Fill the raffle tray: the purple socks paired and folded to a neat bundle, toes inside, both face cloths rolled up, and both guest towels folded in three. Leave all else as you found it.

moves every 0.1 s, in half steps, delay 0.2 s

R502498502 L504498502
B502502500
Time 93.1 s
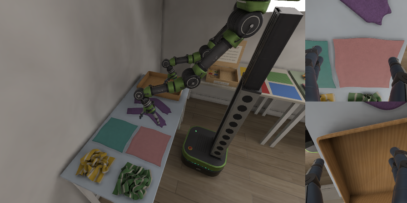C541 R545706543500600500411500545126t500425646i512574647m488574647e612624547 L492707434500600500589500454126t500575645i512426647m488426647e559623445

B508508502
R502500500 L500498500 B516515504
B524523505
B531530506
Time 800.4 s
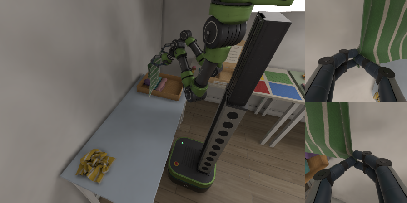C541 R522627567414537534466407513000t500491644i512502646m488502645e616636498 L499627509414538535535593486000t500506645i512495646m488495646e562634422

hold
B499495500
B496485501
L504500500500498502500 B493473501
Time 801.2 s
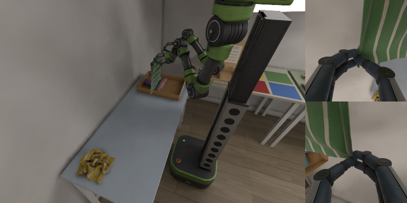C541 R531627579414537534466407513000t500491644i512502646m488502645e626636511 L509627522414537534535593487000t500506645i512495646m488495646e572634435

R500498498 B487447502
B488452502
B489459501
B491468501
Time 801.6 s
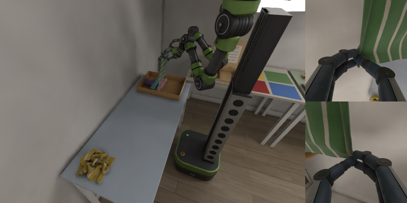C541 R546628600413537534466407513000t500491644i512502646m488502645e640636531 L523627542413537533535593487000t500506645i512495646m488495646e587634454

B495479501
B498491500
hold
hold
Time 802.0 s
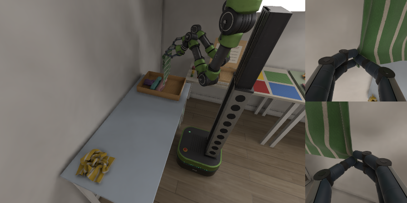C541 R552627608413537534466407513000t500491644i512502646m488502645e646636539 L530627550413537533534593487000t500506645i512495646m488495646e593634462

hold
hold
hold
hold
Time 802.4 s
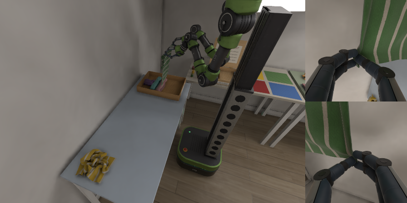C541 R551627606413537534465407513000t500491644i512502646m488502645e646636539 L528627548413537533535593487000t500506645i512495646m488495646e593634462

hold
hold
hold
L499498494
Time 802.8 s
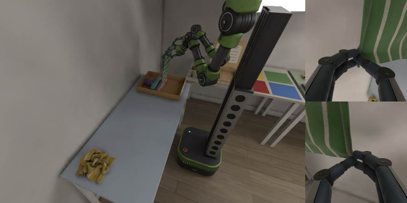C541 R551627607413537534466407513000t500491644i512502646m488502645e646636539 L529627549413537533535593487000t500506645i512495646m488495646e593634462

hold
R504502498 L504502498
R504508498500500496500 L504510498500500496500
R504520498497500492500 L504520496497500494500
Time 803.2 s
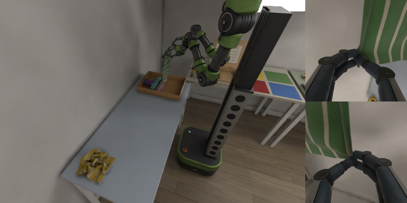C541 R551627607413537534466407513000t500491644i512502646m488502645e646636539 L529627549413537533535593487000t500506645i512495646m488495646e593634462

R504530496495500491500 L504530496497500490500
R504538496495500489500 L501540494494500487500
R504542496494502487500 L503544494494502485500
R506544495494502485500 L503544494494502485500
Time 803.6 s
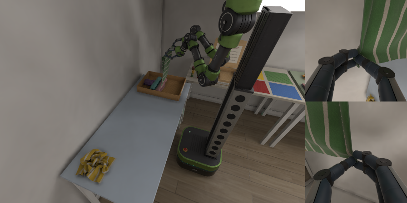C541 R552632607415542533461409515000t500491644i512502646m488502645e646636539 L529632549415542533539591485000t500506645i512495646m488495646e592634461

R506544495494502485500 L504546496494502485500
R506544495494500485500 L503546494494500485500
R506544495494500485500 L503546494494500487500
R504540496496500486500 L503542494494500487500
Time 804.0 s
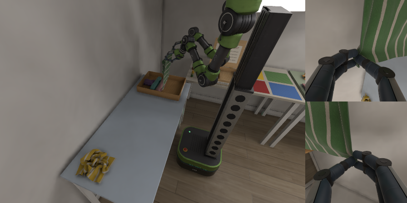C541 R552640606420550532453413519000t500491644i512502646m488502645e645636539 L529640549420550532547586482000t500506645i512495646m488495646e592634461

R504534496497500488500 L504534496497500488500
R504524498497500490500 L504524496497500490500
L502514496
L502506496
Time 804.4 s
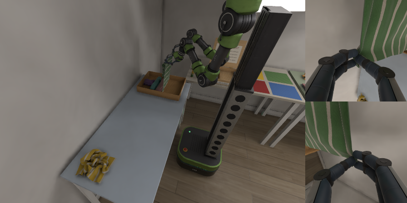C541 R553647606423557531447418521000t500491644i512502646m488502645e645636540 L530646548423556530553583480000t500506645i512495646m488495646e592634461

hold
hold
hold
hold
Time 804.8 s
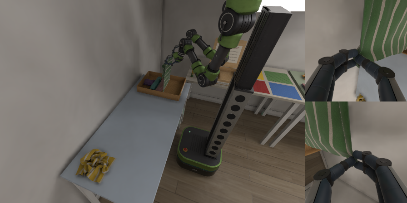C541 R553647606424558530446418521000t500491644i512502646m488502645e645636540 L530647548424557530554582479000t500506645i512495646m488495646e591634461

hold
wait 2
R496502500 L496504498
R490508503 L492508501
R487516508 L488516503
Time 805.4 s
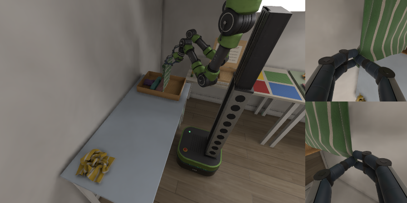C541 R553647606424558530446418521000t500491644i512502646m488502645e645636541 L530647548424558530554582479000t500506645i512495646m488495646e591634461

R487522508500500498500 L487522506498500498500
R491524505 L490526503
R496526502500500496500 L496528500498500496500
R506526499500500496500 L506528495498502496500
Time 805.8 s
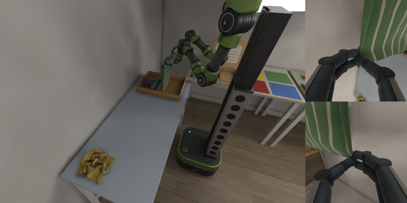C541 R550651607425558530446419522000t500491644i512502646m488502645e643636542 L528651550424558530554581479000t500506645i512495646m488495646e591634462

R513528494497500494500 L513528490497500494500
R519528492497500494500 L519530488497500494500
R523530489497500494500 L523530487497500492500
R525532489499500494500 L527532487
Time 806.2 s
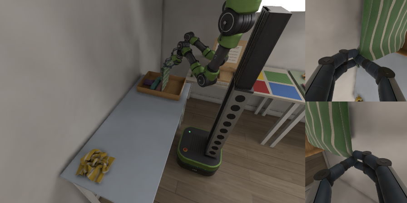C541 R552656607426561529443421522000t500491644i512502646m488502645e644636541 L529656549426561529556579477000t500506645i512495646m488495646e591634461

R529532489499500494500 L529534487497500492500
R533534488497500494500 L532538484497500492500
R535534486497500494500 L534538482497500492500
R536536484497500492500 L536538482497500494500
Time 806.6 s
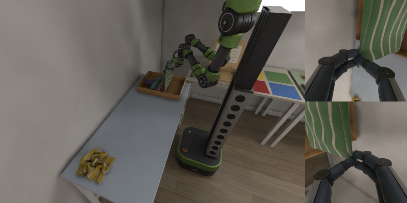C541 R556662605428564528441423523000t500491644i512502646m488502645e648636538 L533662547429564528559577476000t500506645i512495646m488495646e593635458

R538536484 L538538482497500494500
R539536486497502492500 L538538482497500492500
R539536486 L538536482497500492500
R537536486497500492500 L536536482497500492500
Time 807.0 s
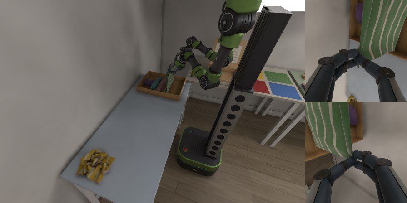C541 R562668603431567527438426525000t500491644i512502646m488502645e651635534 L539668545431567527562574475000t500506645i512495646m488495646e594636454

R537536486497500492500 L536536482497500492500
R535534486497500492500 L536538482497500492500
R535534486497500492500 L536538482497500490500
R535534486499500490500 L534538482497500490500
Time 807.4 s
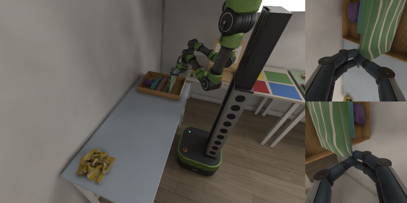C541 R568674600434570526435429526000t500491644i512502646m488502645e654634530 L545674543434570526565571474000t500506645i512495646m488495646e596636451

R535534486499500490500 L534536484495500491500
R535536486497500490500 L534536484495500491500
R535536486497500492500 L534536482495500491500
R535534486497500492500 L536536482497500490500
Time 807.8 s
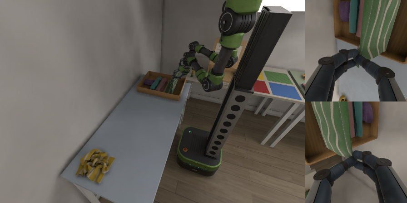C541 R574681598438574525431433527000t500491644i512502646m488502645e657633527 L551680540438574525569567472000t500506645i512495646m488495646e597636449

R535532486497500492500 L534536482497500492500
R529528489497500492500 L530530484497500492500
R523522491 L525524487
R513514494500500496500
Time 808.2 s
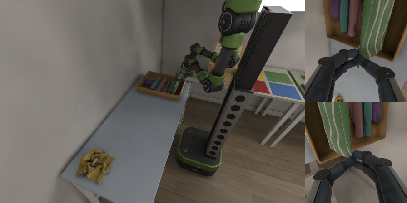C541 R579687596441578523428437529000t500491644i512502646m488502645e658632525 L556686538441578523572563471000t500506645i512495646m488495646e597636447

R508506497 L507508493
hold
hold
hold
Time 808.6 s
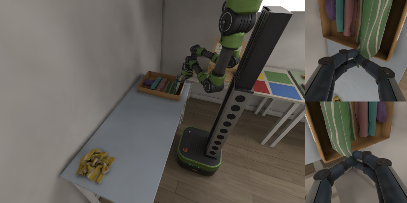C541 R581688595443579523427438529000t500491644i512502646m488502645e659632524 L558688537442578523573562471000t500505645i512495646m488495646e598636446

hold
hold
hold
hold
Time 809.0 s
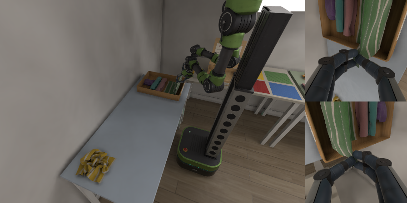C541 R581688595443579523427438529000t500491644i512502646m488502645e659632524 L558688537442578523573562471000t500505645i512495646m488495646e598636446

hold
hold
hold
hold
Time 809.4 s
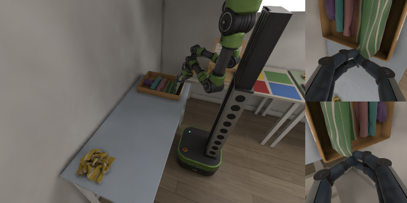C541 R581688595443579523427438529000t500491644i512502646m488502645e659632524 L558688537442578523573562471000t500505645i512495646m488495646e598636446

hold
hold
hold
hold
hold
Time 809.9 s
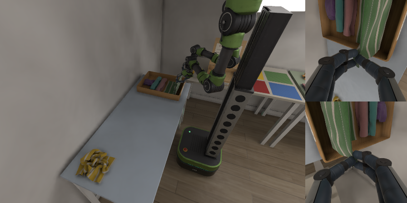C541 R581688595443579523427438529000t500491644i512502646m488502645e659632524 L558688537442578523573562471000t500505645i512495646m488495646e598636446

hold
R506502499500500498500 L506504495498500498500
R512508497 L511510493498500496500
R517514494497500494500 L517516490497500492500
R521518492497500492500 L521520488497500490500
R521520490497500490500 L523522487497500490500
R519520492497500490500 L521524490495500491500
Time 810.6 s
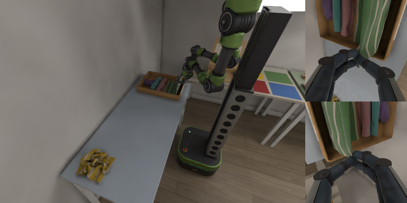C541 R583691594445581522425441530000t500491644i512502646m488502645e659632524 L560690537445581522575559470000t500505645i512495646m488495646e598636446

R515520492497500492500 L517524490495500491500
R513520494497500492500 L513522492497500492500
R508520497 L509520493497500492500
R504518500497500494500 L504520496
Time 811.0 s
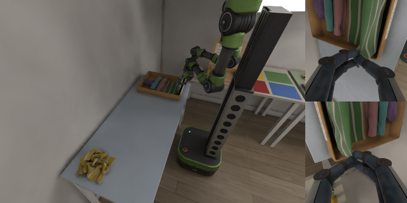C541 R586694593449584520422445531000t500491644i512502646m488502645e659632524 L563694535449584520578555469000t500505645i512495646m488495646e598636446

R496518500 L498520498497500494500
R492520503500500496500 L492522499
R485522506500500496500 L486524502
R481524508 L482526504500500498500
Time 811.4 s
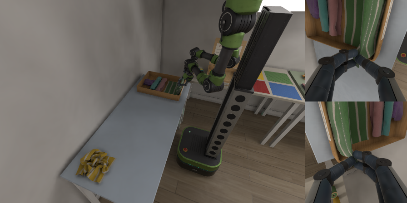C541 R586698593451585519421448531000t500491644i512502646m488502645e658633525 L563698535452586519579552468000t500505645i512495646m488495646e597636447

R475526509 L477528507
R469530512500500498500 L471530509498500498500
R465530514 L467532510498500498500
R463532514500500498500 L465534510
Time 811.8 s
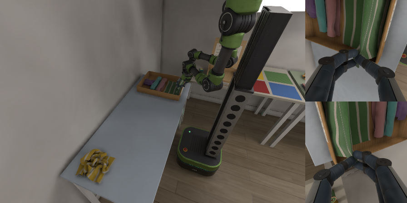C541 R582703595453586519420449532000t500491644i512502646m488502645e655634529 L559703537453586519580551468000t500505645i512495646m488495646e596636450

R465530514 L465534510500500498500
R465530512500500498500 L467532508
R467528512 L469530510500500498500
R467528512 L469532508
